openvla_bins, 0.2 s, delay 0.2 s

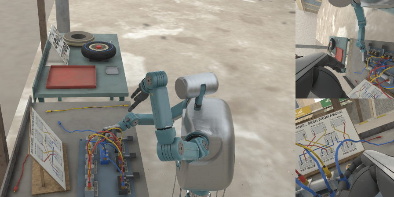R -250 258 2000, -28 82 -49, -96 -19 22, 2, tips 19 35 106, 18 58 108, 7 45 62. L -66 21 1505, -64 66 40, -12 42 -90, 96, tips 15 12 123, 21 -106 124, 4 -106 125. Base. Camera 2153, 7 -87 -49

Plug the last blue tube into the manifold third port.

128 129 128 128 128 128 0 128 127 128 128 128 128 128 128 128 128 128 128 128 128 128 255 128 128 128 128 128 128 128 128 128 128 128 128
